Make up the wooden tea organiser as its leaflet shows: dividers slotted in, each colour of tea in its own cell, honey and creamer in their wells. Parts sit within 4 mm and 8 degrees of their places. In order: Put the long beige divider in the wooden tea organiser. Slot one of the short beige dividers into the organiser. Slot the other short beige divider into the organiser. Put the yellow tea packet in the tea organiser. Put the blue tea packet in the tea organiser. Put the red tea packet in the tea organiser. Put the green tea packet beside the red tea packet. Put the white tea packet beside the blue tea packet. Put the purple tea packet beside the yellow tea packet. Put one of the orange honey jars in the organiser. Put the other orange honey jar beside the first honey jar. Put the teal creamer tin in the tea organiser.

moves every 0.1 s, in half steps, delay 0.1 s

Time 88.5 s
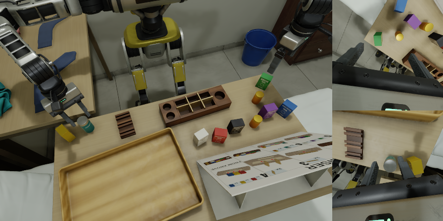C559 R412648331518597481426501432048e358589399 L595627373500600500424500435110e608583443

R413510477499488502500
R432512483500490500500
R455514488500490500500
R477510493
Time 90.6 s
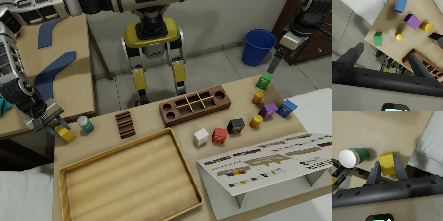C559 R396661327520597483433500425029e357591401 L595627373500600500424500435110e608583443

R500500500500500500490
R500500500500500500490
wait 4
R500480500
R500456500
R504430501500498500500
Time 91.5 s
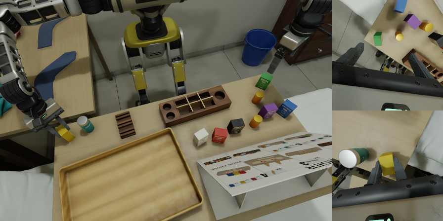C559 R396658327519597483433500425028e357591401 L595627373500600500424500435110e608583443

R514418502500492500500
R543424509500484500500
R575440515500476500500
R593456518500474500500e516476469
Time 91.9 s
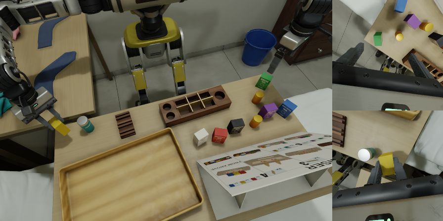C559 R402642328521596484440500420028e358589400 L595627373500600500424500435110e608583443

R599470518500476500500e520470462
R603476520500476500500
R605482520500478500500
R605486520501478498500
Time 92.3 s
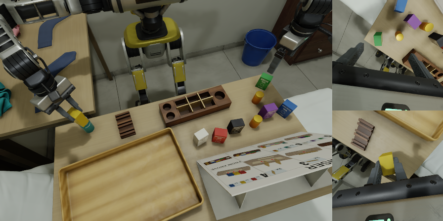C559 R423636332523597488455499411028e363582391 L595627373500600500424500435110e608583443

R604488522501478498500
R604492522500480500500
R605492520500480500500e558470443
R605494520500478500500e563470444
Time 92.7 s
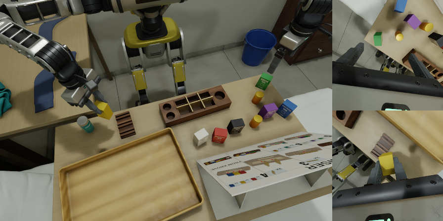C559 R446634337524597492470500405028e374577379 L595627373501600500424500435110e608583443

R605496520501480498500e569474446
R605498520501480498500e575482448
R605498520501480498500e580484452
R604500522500478500500e585488455
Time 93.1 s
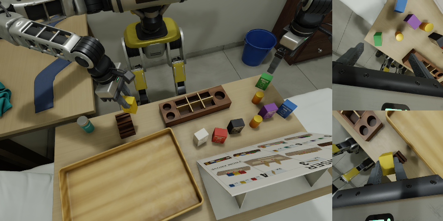C559 R469633341525597496485500401028e390572367 L595627373501600500424500435110e608583443

R605502520498478499500e588490460
R605504520499480497500e590498465
R605506520501480498500e592500472
R602508521500478500500
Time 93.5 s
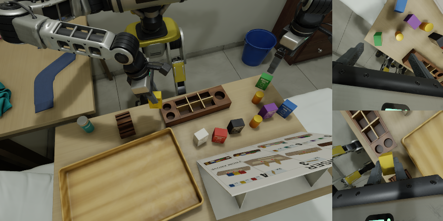C559 R491634346526597500500500400028e410571360 L595627373501600500424500435110e608583443

R602510521500478500500
R603516520499476497500
R599522518499474497500
R583530517500474500500
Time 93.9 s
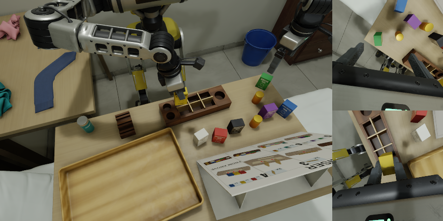C559 R513636350525597505518500402028e431575357 L595627373501600500424500435110e608583443

R563536513500478500500
R534536506499486497500
R510532501
R500518500
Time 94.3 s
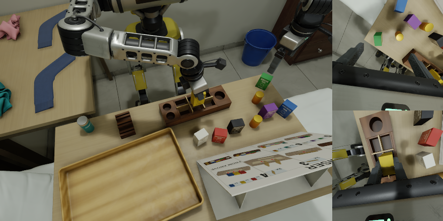C559 R525644353525597508531500405028e440580357 L595627373500600500424500435110e608583443

hold
hold
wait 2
R499500497
hold
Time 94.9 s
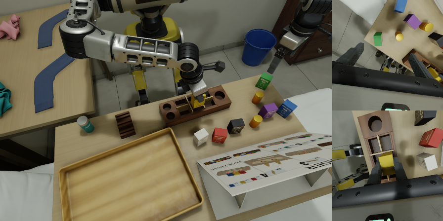C559 R524645353525597508531500405028e440580357 L595627373500600500424500435110e608583443

hold
hold
R500506500
R500514500
R500520500
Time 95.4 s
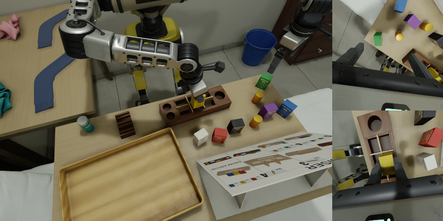C559 R524646352525597508531500405028e440581357 L595627373500600500424500435110e608583443

R500524500
R500534500
R500542500
R500538500
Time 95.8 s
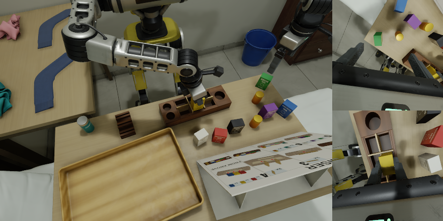C559 R524652352525597508531500405028e441585356 L595627373500600500424500435110e608583443

R500528500
R500518500
R500512500
Re502496501
